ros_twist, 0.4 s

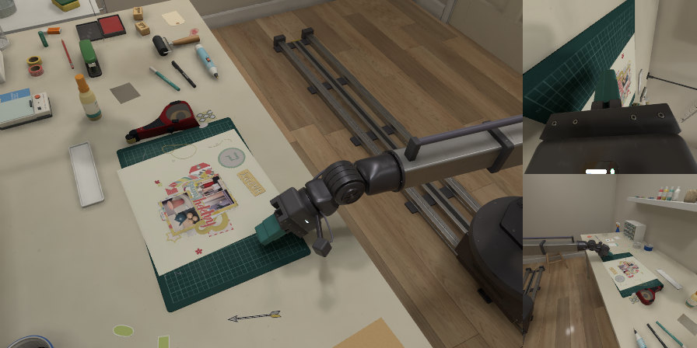R 991 -118 45, 86 -7 -51, 51 -4 86, 0. Base. Camera 1183 285 749, -27 -59 -76, -91 41 0

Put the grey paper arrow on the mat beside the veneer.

twist: {linear: {x: 0.084, y: 0.197, z: -0.021}, angular: {x: 0.02, y: 0.13, z: -0.08}}
gripper: {position: 0.000}
cmd_vel: {linear: {x: 0.000, y: 0.000}, angular: {z: 0.000}}
